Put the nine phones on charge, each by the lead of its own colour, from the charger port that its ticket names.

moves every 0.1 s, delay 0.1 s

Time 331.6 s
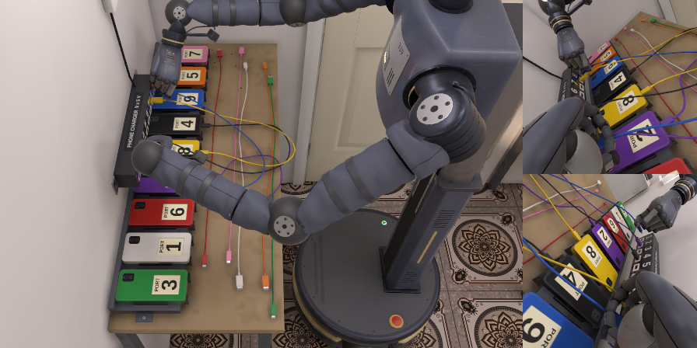C556 R435761493467594500501500400000t518541607i519553608m507546563r489543555l478542551e524717529 L443756426492600504507505400000t518459606i519447607m506455563r490457556l478458551e514715365

R488499500
R490500499i505481485
R490500500
hold
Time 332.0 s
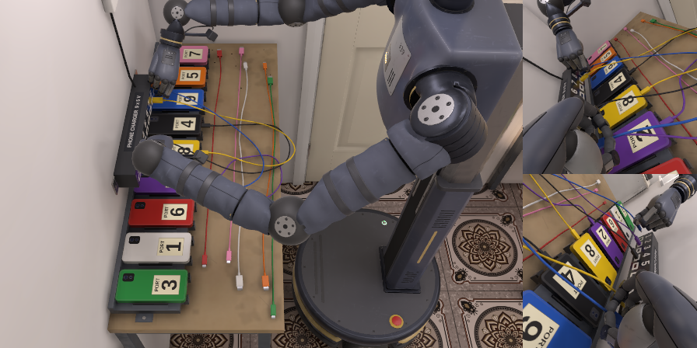C556 R434761493467594500501500400000t518541607i519553608m507546563r489543555l478542551e523716528 L443756426492600504507505400000t518459606i519447607m506455563r490457556l478458551e514715365

hold
R493500500t503520486i504483487m500499501r500500501 L497502500
R497500500t501511493i502491494m500498504r500500503l501498502
R500500500t500500498i500502499m499499508r501498507l501499505
R503500501t500495500i499505500m499499509r500497508l501498505 L499501501
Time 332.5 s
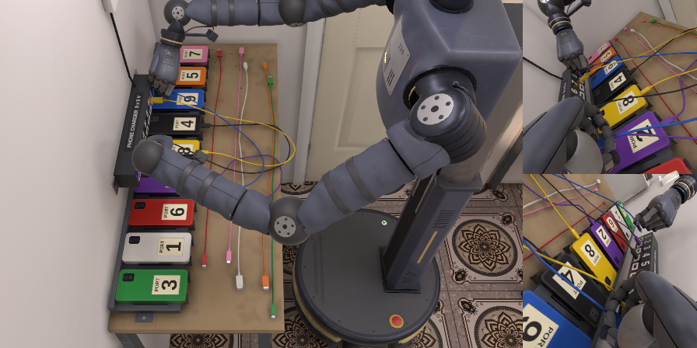C556 R434761493466594500501500400000t518540607i519553608m507544564r490543557l478541552e523717528 L443756426492600504507505400000t518459606i519447607m506455563r490457556l478458551e515715364

R504498501t500495500i499506500r500498506l500499503 L505500504501498500500
R506496500i499505501r500499503l500500502 L512498507502495500500
R511491501i500501500m500500502r500500502l500500502 L521495513503493499500
R516486501 L528494519504490499500
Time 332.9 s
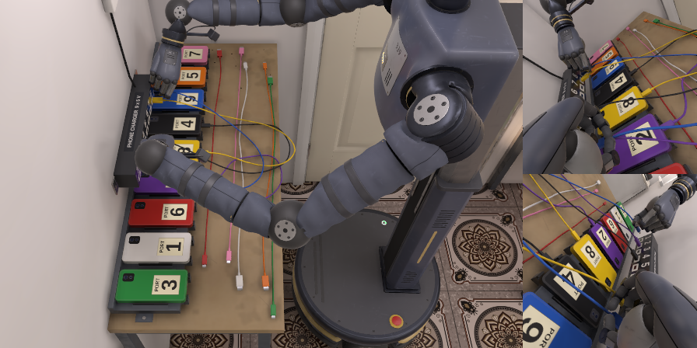C556 R435760493466594499501500400000t518536606i518559608m506543573r490540565l478540557e525718530 L445756427492600505511506401000t518459606i519447607m506455563r490457556l478458551e517717363

R524485500499502500500i500499500l500500502 L533494522505488498500
R531486498499504499500t500501500 L535493522506488498500
R532490496499508498500l501500501 L536493522506488499500
R529495493498512497500 L536493522506488499500
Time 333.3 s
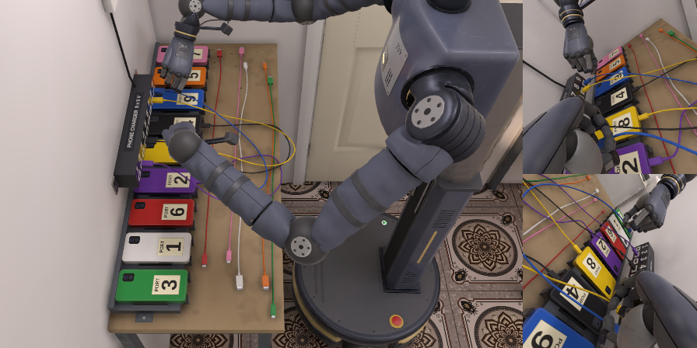C556 R445754493466594500498499400001t518535606i518559608m506543574r490540566l478540559e533721537 L458753436493599511527513405000t518459606i519447607m506455563r490457556l478458551e525724358

R526499492497515496500l501499500 L534494521505488498500
R523500492497517496500 L530494520505489498500
R522501491497518496500 L523496516504492498500
R522500492496518496500 L515497510502495499500
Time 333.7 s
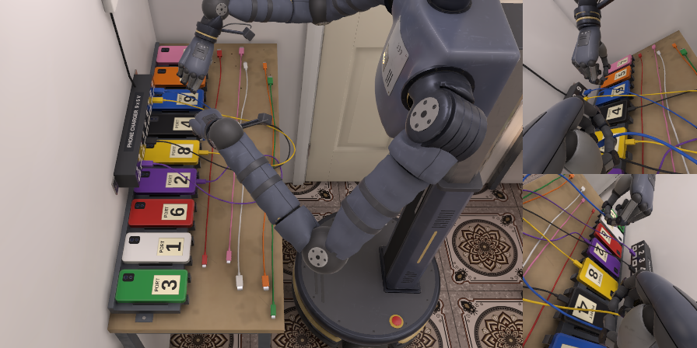C556 R457753490471596504476496403000t518536606i518559608m506543574r490540566l479539559e544726542 L473751446492598518544520412000t518459606i519447607m506455563r490457556l478458551e534732358

R523500491496518496500 L507499504
R522500491497518496500 L502500501
R522501491497518496500e520513494
R522501491497518496500e520514491
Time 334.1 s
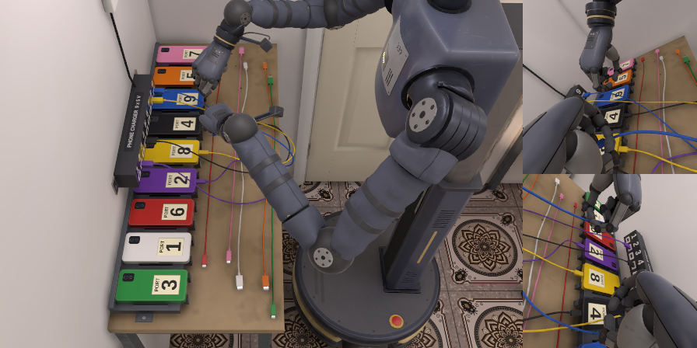C556 R468753487478597506450494414000t518536606i518559608m506543574r490540566l479539559e553731543 L477750449492598519548521415000t518459606i519447607m506455563r490457556l478458551e537734359

R523500491497518496500e518513491
R523500492497518496500e517513490 L500500500501499500500
R523501492497518496500
R522500492497518496500 L500500500500500500500
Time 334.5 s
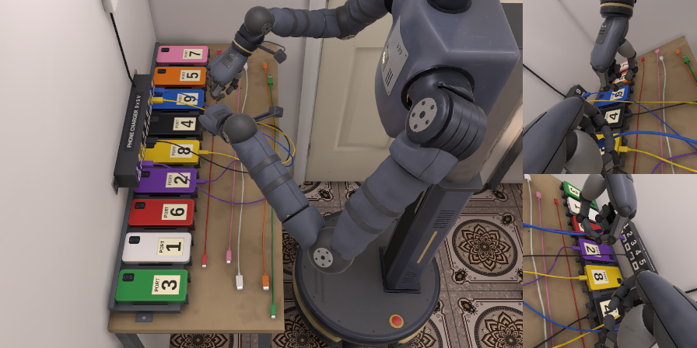C556 R478753483485599506428493431000t518536606i518559608m506543574r490540566l479539559e562737539 L477750449492598520548521415000t518459606i519447607m506455563r490457556l478458551e537734359

R522500491497518496500
R522500491497517496500
R523501492498517496500
R523501492498518496500
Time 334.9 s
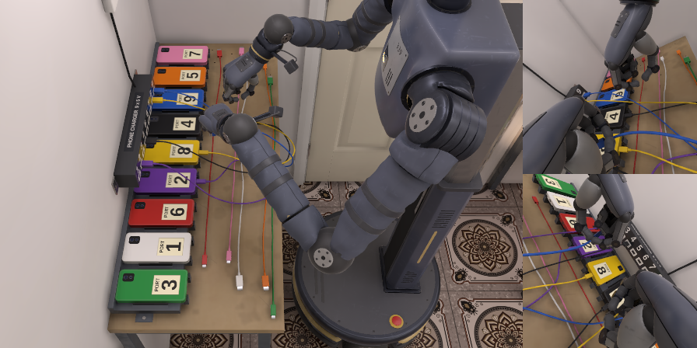C556 R488753479492600504412495454000t518536606i518559608m506543574r490540566l479539559e569742532 L477750449492598520548521415000t518459606i519447607m506455563r490457556l478458551e537734359

R521500492497517496500
R519500493497516497500
R515501495498512497500
R510500497499507498500
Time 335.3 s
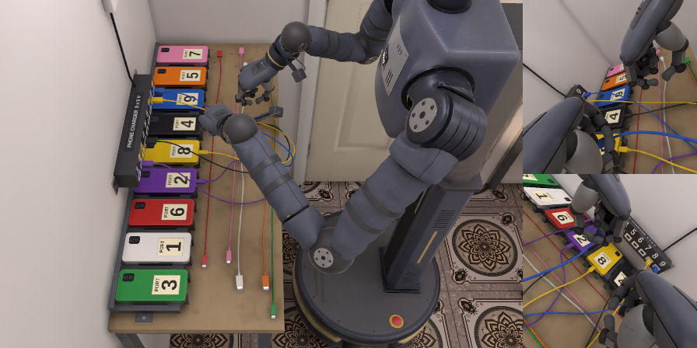C556 R498753476498600500402498478000t518536606i518559608m506543574r490540566l479539559e576747524 L477750449492598520548521415000t518459606i519447607m506455563r490457556l478458551e537734359

R505500498500503499500
hold
hold
hold
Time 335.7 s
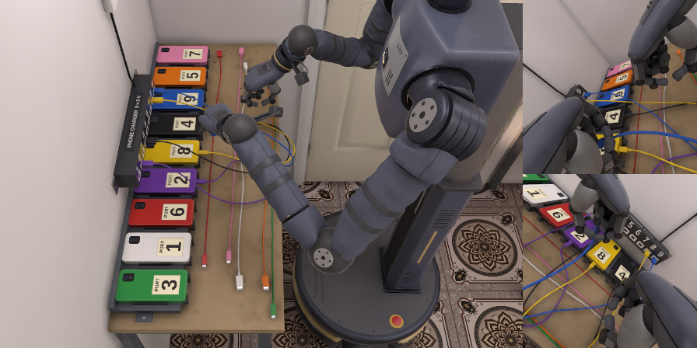C556 R500753475500600500401500485000t518536606i518559608m506543574r490540566l479539559e578748521 L477750449492598520548521415000t518459606i519447607m506455563r490457556l478458551e537734359

B500500495
B500500482
R500500501 B500500464
L501499502 B500500449
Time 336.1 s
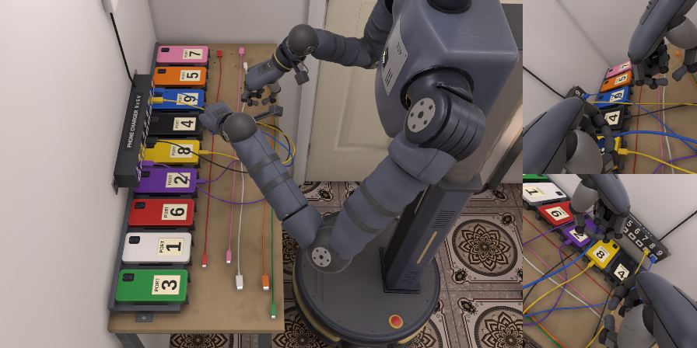C556 R501753476500600500401500487000t518536606i518559608m506543574r490540566l479539559e579747521 L477750451493598520547521414000t518459606i519447607m506455563r490457556l478458551e535734360

R500500503500501500500 B500500440
B500500439
L500500501 B500500444
B500500456
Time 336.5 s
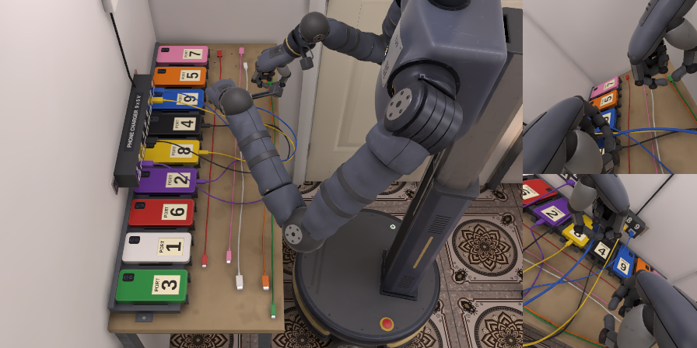C556 R509753494500600500400500505000t518536606i518559608m506543574r490540566l479539559e593747524 L481750472496598521531521407000t518459606i519447607m506455563r490457556l478458551e522734372

R500500498 L500500498 B500500473
hold
R499500498500499500500 L499500498
hold
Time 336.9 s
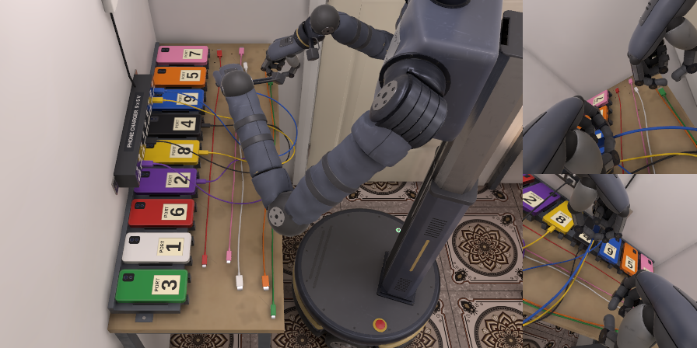C556 R514753501500600500401500514000t518536606i518559608m506543574r490540566l479539559e601748524 L485750483498598521523521405000t518459606i519447607m506455563r490457556l478458551e516734379

hold
hold
hold
hold
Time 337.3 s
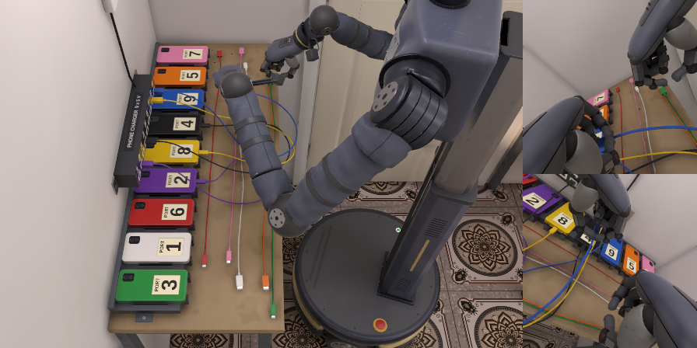C556 R513753501500600500401500513000t518536606i518559608m506543574r490540566l479539559e600747524 L484750482498598521523521405000t518459606i519447607m506455563r490457556l478458551e517734379

hold
hold
Re497495515
Re493487535
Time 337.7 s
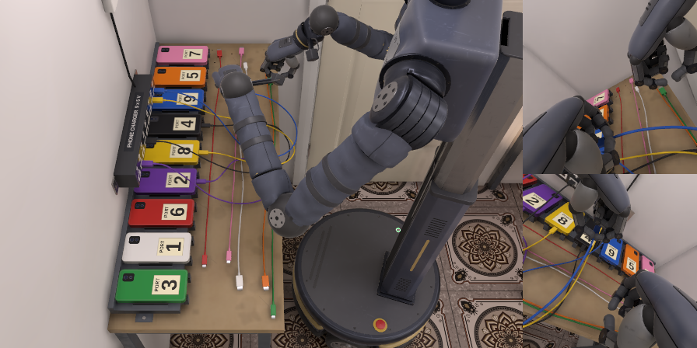C556 R513753500500600500401500513000t518536606i518559608m506543574r490540566l479539559e600747524 L484750482498598521523521405000t518459606i519447607m506455563r490457556l478458551e517734379

R500500500e490481544
Re488478544
R500500500e486475541
Re485474538
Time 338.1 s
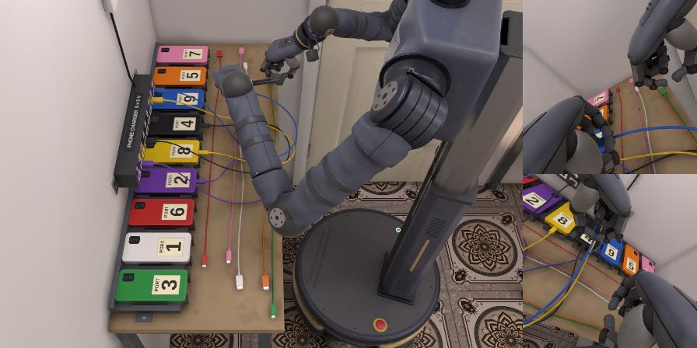C556 R513753501500600500401500513000t518536606i518559608m506543574r490540566l479539559e596740541 L484750482498598521523521405000t518459606i519447607m506455563r490457556l478458551e517734379

Re485472534
Re484471531
Re483471528
Re483471524
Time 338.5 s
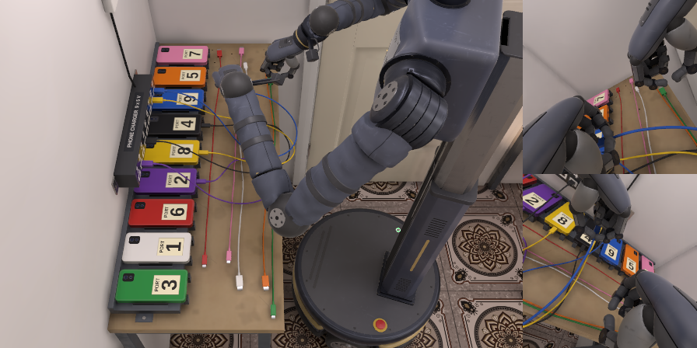C556 R513753501500600500401500513000t518536606i518559608m506543574r490540566l479539559e589728556 L484750482498598521523521405000t518459606i519447607m506455563r490457556l478458551e517734379

Re485474519
hold
hold
hold
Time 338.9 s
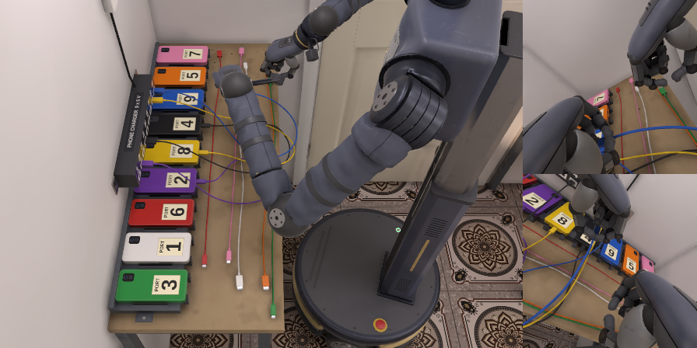C556 R513753501500600500401500513000t518536606i518559608m506543574r490540566l479539559e584718564 L484750482498598521523521405000t518459606i519447607m506455563r490457556l478458551e517734379

L498505505
L494512512t502483489i503516490
L489522522t501487492i502512493m500499499
L485530529t501490494i502509495
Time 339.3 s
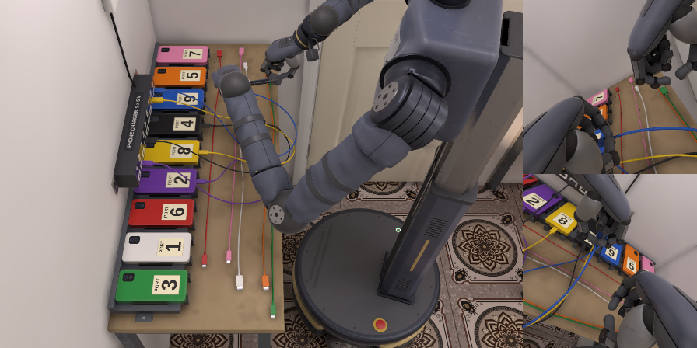C556 R513753500500600500401500513000t518536606i518559608m506543574r490540566l479539559e584718564 L483754486498598521523521405000t518459607i519447608m506455563r490457556l478458551e517734381

R500502498501501502500 L484535533t500492495i501508496
R501503494503503504500 L484537533t500493496i501506496
R502505489506506507500 L487539529t500494497i501505497
R503507485508508510500 L488538523t500495497m500501501
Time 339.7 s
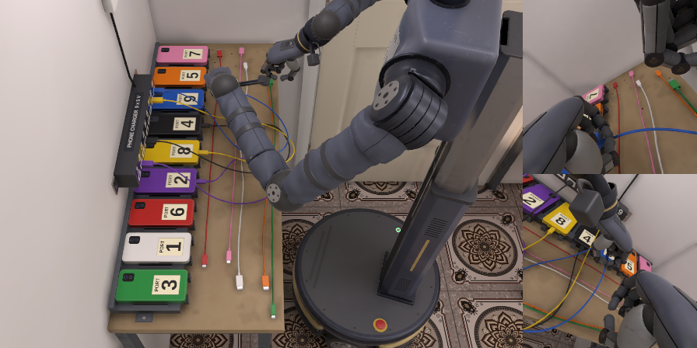C556 R513754499496600503401495516000t518536606i518559608m506543574r490540566l479539559e583720562 L476769500499598521523521405000t518460607i519447608m506454562r490457556l478458551e516735395

R503509483509509512500e493523475 L488532515500500501500i501504498
R503509482510509513500 L489524508t500496498m500501502r500500501l501501501
R503509481510509513500 L491515503m500500502r500501502
R503509481510510512500 L493506501m500500502l501501502
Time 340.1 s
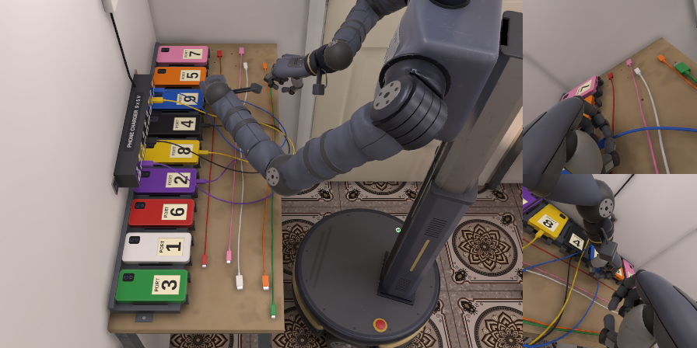C556 R514758492479596518407475527000t518536606i518559608m506543574r490540566l479539559e581730551 L471782506498598521523520405000t518460607i519446608m506455564r490457557l478459551e516734405

R502510482510510512500e503524463 L496502499t500496498i500503498m500500502r500501502
R502510482510509513500e513526460 Lm500501502
R503510482510509513500e518525458 Lt500497498r500500501l500500501
R503509482510510513500e519521457 Lm500500502r500500501
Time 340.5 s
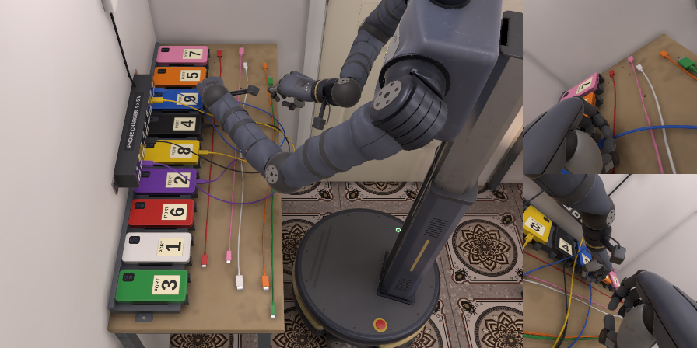C556 R515762485466587536418454535000t518536606i518559608m506543574r490540566l479539559e582741535 L469783506498598521523521405000t518460607i519446608m506456566r490458559l479459553e515733406

R502510482510510513500e519517456
R501510482510509513500e518514457 Ll501500501
R499510483510509513500e513510459
R495509485509509512500e504506461
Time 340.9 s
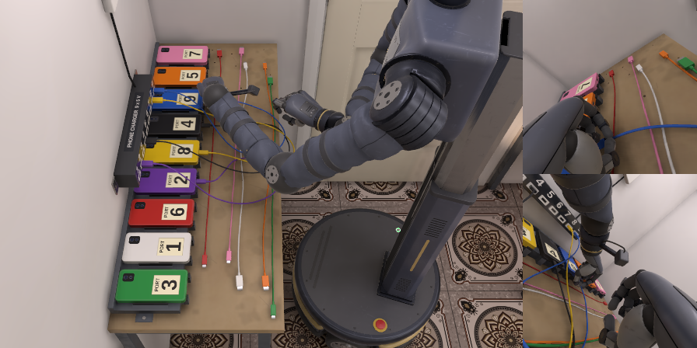C556 R515766477457572554435434537000t518536606i518559608m506543574r490540566l479539559e590749516 L470783506498598521523521405000t518460607i519446608m506456567r490458560l478459554e516733406

R483507488508508511500e490502466
R470505492508508510500e476498470
R460503495507507509500e461493476 Lr500500501
R456502498505505507500e456489481
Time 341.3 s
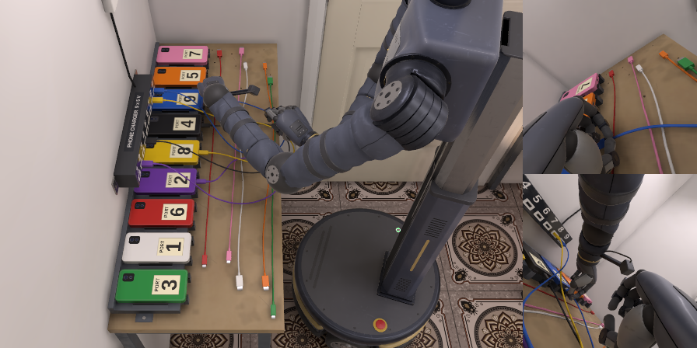C556 R506768473454557568452420535000t518536606i518559608m506543574r490540566l479539559e586750500 L470783506498598521523521405000t518460607i519446608m506456567r490458560l479459554e516733406

R465501500503504505500e467490486
R482501500502502503500e484494491
R494500500
hold
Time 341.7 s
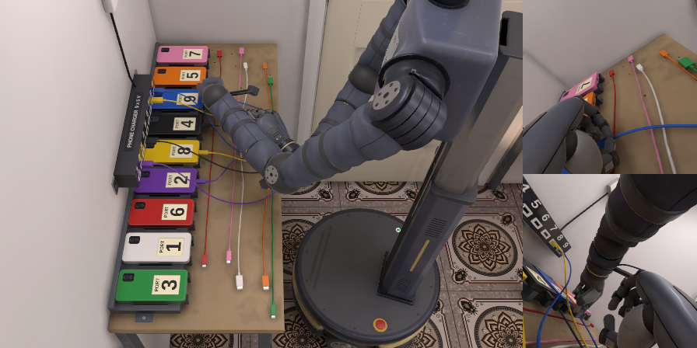C556 R493768473454550573459415533000t518536606i518559608m506543574r490540566l479539559e572746493 L469783506498598521523521405000t518460607i519446608m506456567r490458561l479459555e516733406

hold
hold
hold
hold
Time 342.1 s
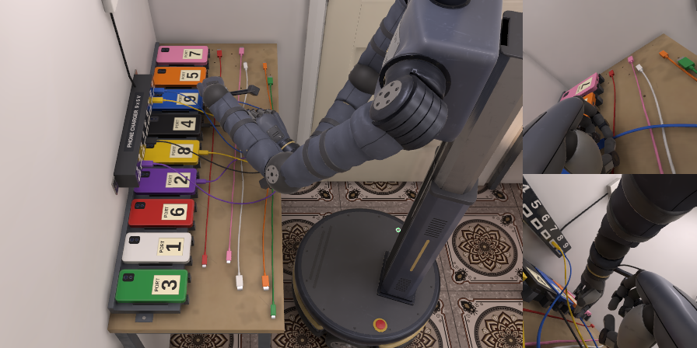C556 R493768473454550573459415533000t518536606i518559608m506543574r490540566l479539559e572746493 L469783506498598521523521405000t518460607i519446608m506456567r490458561l479459555e516733406

hold
Lt501491494i502509495m500500501l500501501
R500499500 Lt503482488i504516489l500501500
R501497500 L500500501496501499500t504474480i505523481m500500499r500500498l500500499
R502494500 L499499501492502499500t504474479i505523480m500500497l501499498
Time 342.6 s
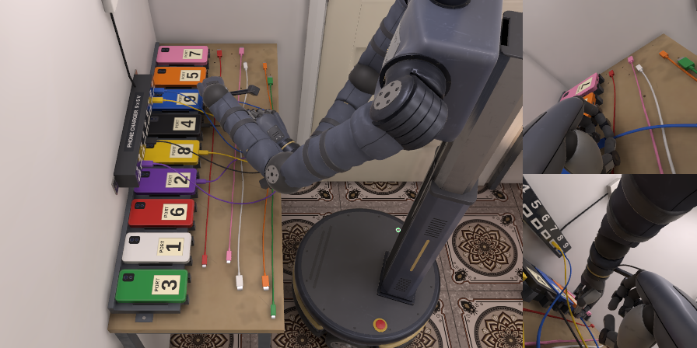C556 R493768473454550573459415533000t518536606i518559608m506543574r490540566l479539559e572746493 L470783506498598521523521405000t519460607i520447608m506456568r490458561l478460555e516733406

R504490500 L499498502487503500500r500499497l501499498
R505487501 L499499503483503500500m500500497l500499498
R505486501 L498499503482503499500r500499498
R504486500 L498499503483504499500m500499498r500499498l500499498e484473526
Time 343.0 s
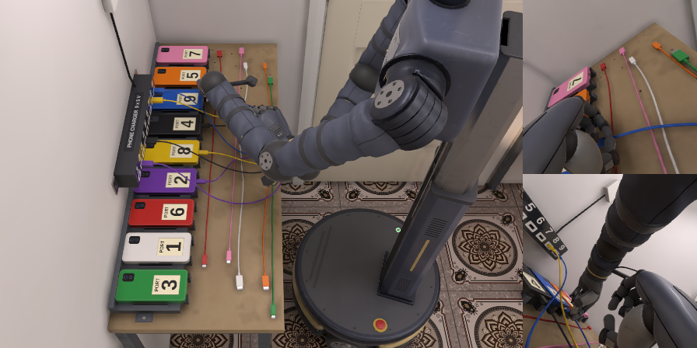C556 R494764473454550573459415533000t518536606i518559608m506543574r490540566l479539559e573747495 L469783506499600503519503402000t518459607i519447608m506456565r490458558l479459553e511728413

R503488500 L499499502486503499500e484473521
R502492500 L499500500490502500500
R501496499 L499500500494501500500e496489510
R501498499 L500499500
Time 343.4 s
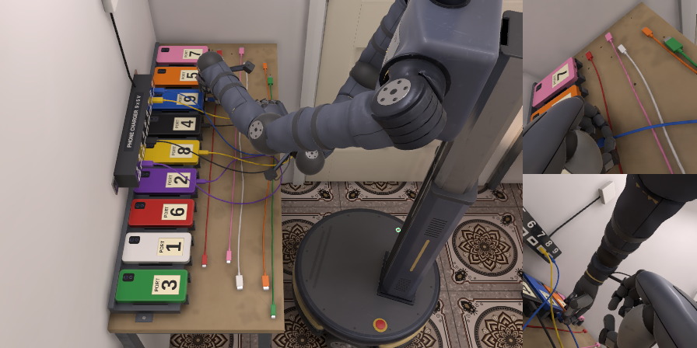C556 R496759473454551573459415533000t518536606i518559608m506543574r490540566l479539559e573747497 L468783506500598481515482403000t518459607i519447608m506455563r490457556l478458551e506718422

hold
hold
hold
L500501500498499500500
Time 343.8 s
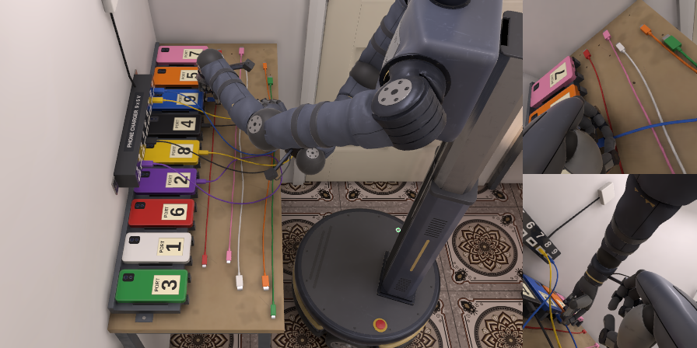C556 R496759473454550573459415533000t518536606i518559608m506543574r490540566l479539559e573747497 L468783506500598479514479403000t518459607i519447608m506455563r490457556l478458551e505717423

L499501499495499500500e498491509
L498500499493499500500
L498500499493498500500
hold
